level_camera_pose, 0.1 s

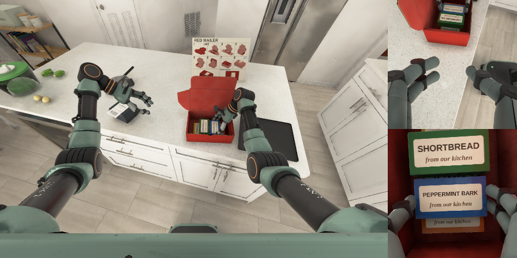R 124 621 501, -40 91 2, 6 0 100, 95, tips 0 -59 146, 12 53 147, -12 53 146. L -212 457 482, 71 71 4, 4 2 -100, 37, tips 0 28 145, 12 -26 147, -12 -26 146. Base. Head 0 52. Camera 668, 0 79 61, 100 0 0
R531655375460591502506500600095t500500500i500500500m500500500 L447614371571571504504502400037t500500500i500500500m500500500 B500500500 E500500

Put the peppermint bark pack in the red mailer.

R531655375460591502506500600081t500502500i500499500m500499500 L447614371570571504504502400037
